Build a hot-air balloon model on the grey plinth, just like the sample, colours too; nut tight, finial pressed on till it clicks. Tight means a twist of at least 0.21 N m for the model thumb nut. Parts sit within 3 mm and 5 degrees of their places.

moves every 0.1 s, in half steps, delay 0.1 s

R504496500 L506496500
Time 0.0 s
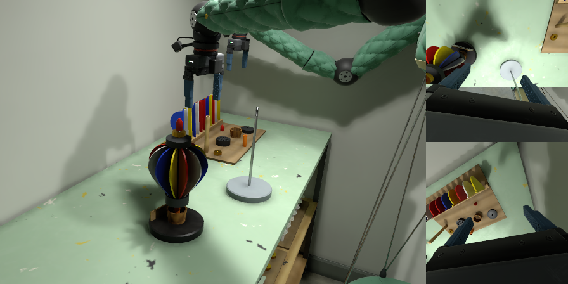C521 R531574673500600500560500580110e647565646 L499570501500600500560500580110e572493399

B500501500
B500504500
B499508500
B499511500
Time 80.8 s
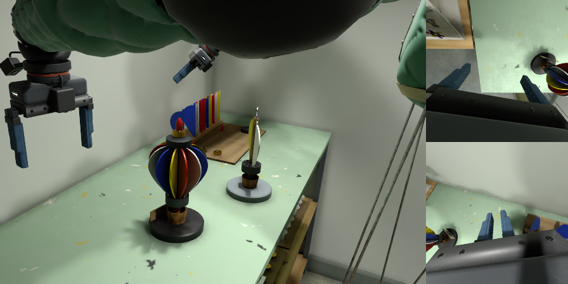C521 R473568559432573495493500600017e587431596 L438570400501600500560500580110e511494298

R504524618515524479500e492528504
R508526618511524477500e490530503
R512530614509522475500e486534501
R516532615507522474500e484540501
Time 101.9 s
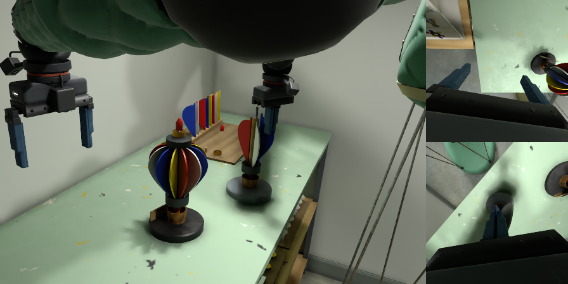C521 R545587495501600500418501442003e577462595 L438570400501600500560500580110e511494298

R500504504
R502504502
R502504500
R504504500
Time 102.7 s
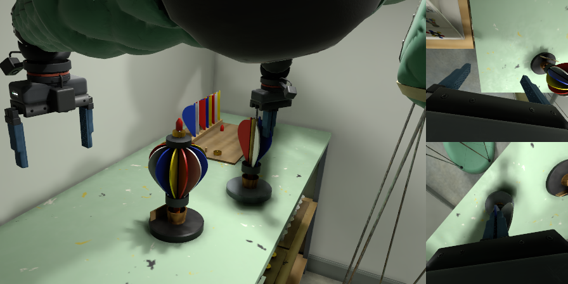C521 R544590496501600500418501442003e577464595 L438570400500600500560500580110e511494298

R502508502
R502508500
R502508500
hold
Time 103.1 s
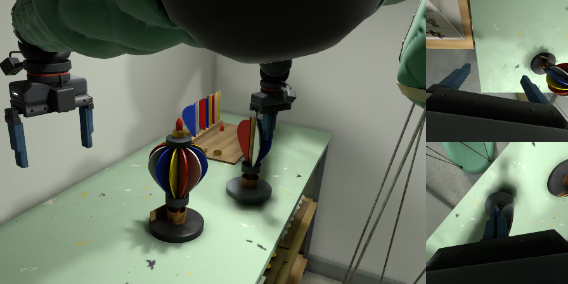C521 R544592496501600500418501442003e576465594 L438570400500600500560500580110e511494298

hold
hold
hold
hold
R502496498
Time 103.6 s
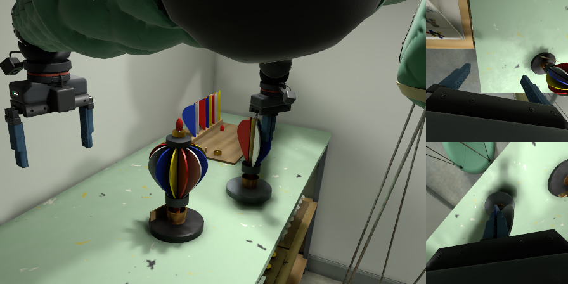C521 R544593496501600500418501442003e576465594 L438570400500600500560500580110e511494298

hold
hold
hold
R504498502500500502514
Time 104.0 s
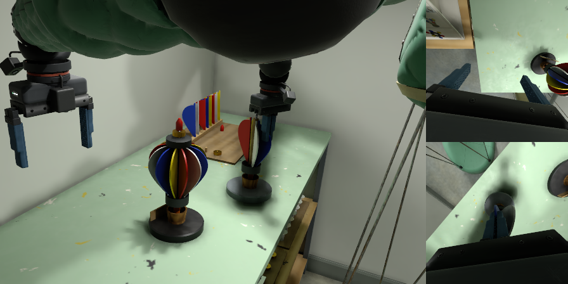C521 R544593496501600500418501442003e576465594 L438570400501600500560500580110e511494298

R504498502500500502509
R504498500
hold
R504494500
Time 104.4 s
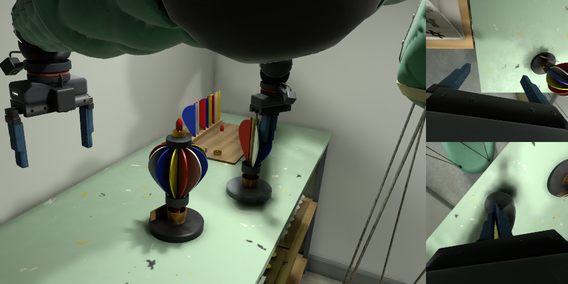C521 R544593496500600500418500442012e576465594 L438570400500600500560500580110e511494298

R504480500
R502462500
R502448500
R506444504
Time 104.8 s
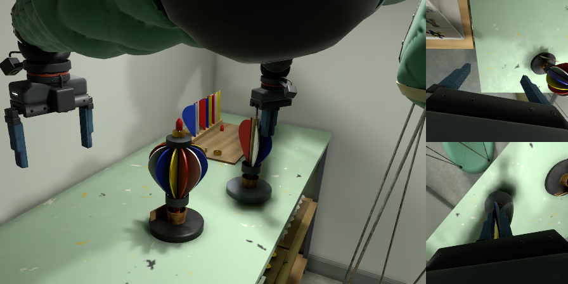C521 R544586496500600500418500442012e577461595 L438570400501600500560500580110e511494298

R515446511500502500500
R521456527500508500500
R519464563500528500500e554472541
R507468596500550500500e577478556
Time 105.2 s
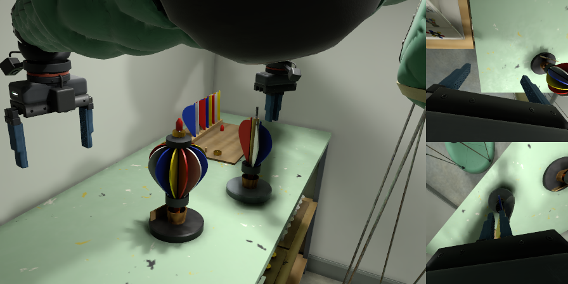C521 R547578500500600500416500446012e581455598 L438570400501600500560500580110e511494298

R488480615502568500500e581490558
R468492620502578500505e575504552
R450500617502584500500e558512539
R442504609502584500500e542514528
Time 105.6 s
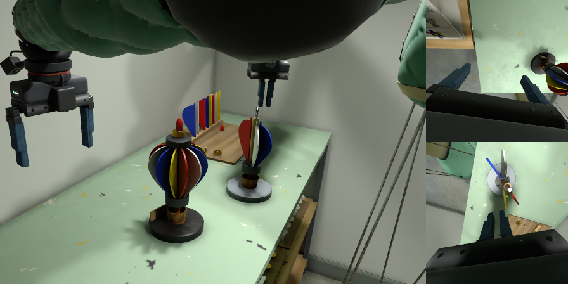C521 R542575523500600501400500493012e599451611 L438570400500600500560500580110e511494298

R436508608504584500500e527518519
R434510608504584500500e519524513
R434514606504584500500e508528508
R434514606502584500500e498530502
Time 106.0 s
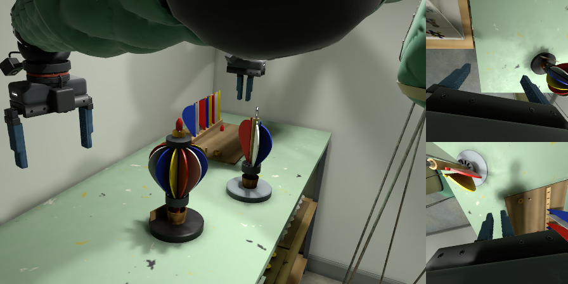C521 R528577546502600502414501551017e607454616 L438570400501600500560500580110e511494298

R433514604502582500500e494530500
R432516606502580500500e484534495
R433518602502576500500e477536491
R431516604502574500500e471534488
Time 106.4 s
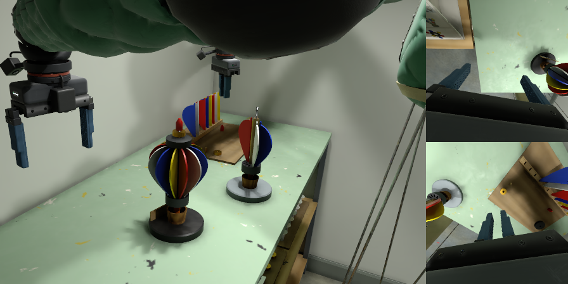C521 R512581570505600501463500593017e608460617 L438570400500600500560500580110e511494298

R433518604502570498500e465542484
R435516604502564500500e463542482
R437520604502558500500e459546478
R440522605500552500500e455554474
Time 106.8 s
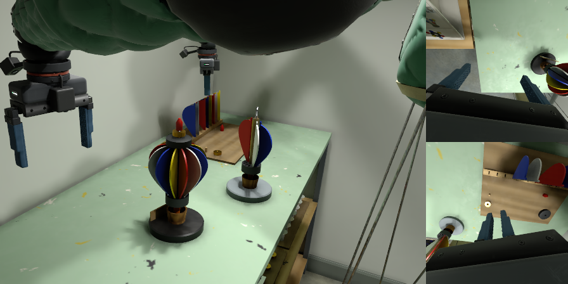C521 R499585589506600500505500600017e604465615 L438570400501600500560500580110e511494298

R440524605500544500500e448560469
R445524603502536502500e448564467
R453524593502524502500e446562463
R468524572502512500500e452560463
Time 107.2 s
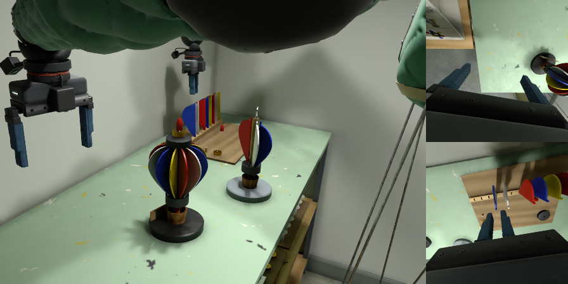C521 R486590611507600497536500593017e597475611 L438570400501600500560500580110e511493298

R482530541e460554466
R497536514e468546472
R504526502e475532477
R504508498500498502500
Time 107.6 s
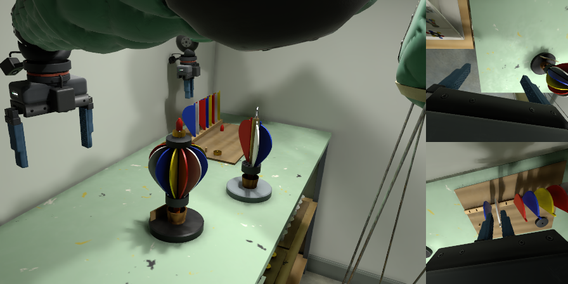C521 R483598619507600497539500592017e593482607 L438570400501600500560500580110e511493298

hold
hold
R506514498
R506532498
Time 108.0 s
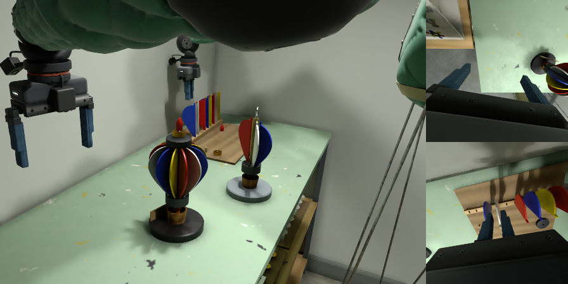C521 R483599618506600497538500592017e592484607 L438570400500600500560500580110e511493298

R508542500
R506540500
R508540500
R506532500e475538473
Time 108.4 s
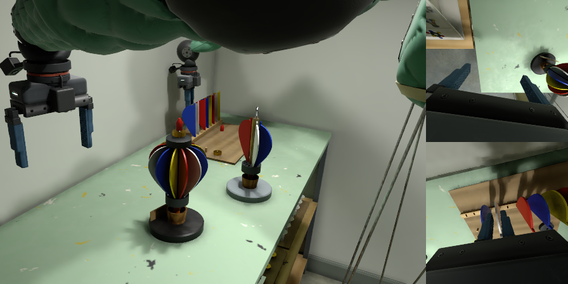C521 R483607618507600497538500593017e591489606 L438570400501600500560500580110e511493298

R506520500
hold
hold
R502494500500500500483
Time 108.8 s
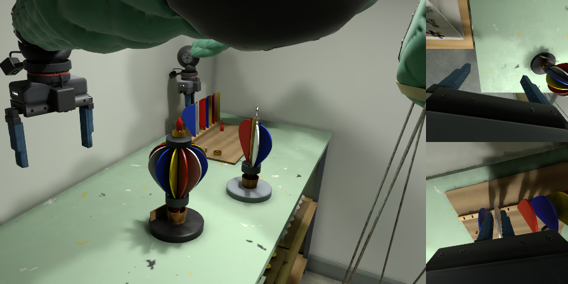C521 R484611618506600497538500593017e591492605 L438570400501600500560500580110e511493298

hold
hold
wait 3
R504484500
R502470500
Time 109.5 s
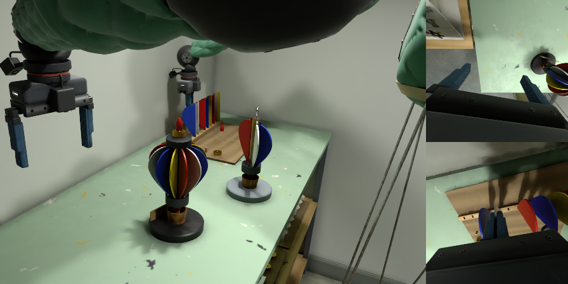C521 R484611618507600497538500593003e590492604 L438570400501600500560500580110e511493298

R500456502
R502454500
R512440497e500472504
R524430491e513460513
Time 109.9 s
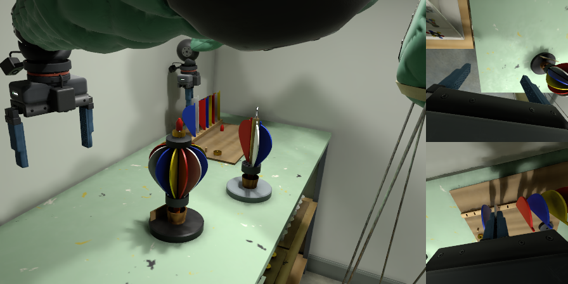C521 R483603618506600497538500593003e593485607 L438570400501600500560500580110e511493298

R545420472e529442524
R561416447500500500500e540436530
R566420424e542436528
R561428407500502500500e531444518 Le499540510
